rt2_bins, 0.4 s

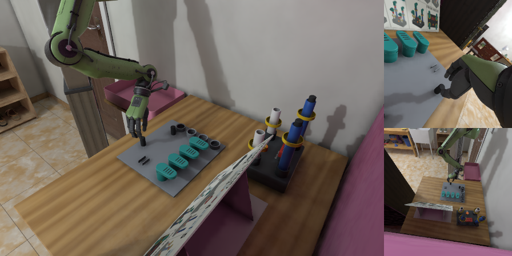R 80 -410 77, -5 -7 -100, -65 -75 9, 33, tips 15 23 124, 24 71 126, 7 71 126, -10 40 66. Base. Camera -30 -1159 662, 31 73 -61, 92 -39 0

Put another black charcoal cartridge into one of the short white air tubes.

0 129 128 110 129 129 115 168 128 128 128 128 128 128 128 128 128 128 128 128 128 128 128
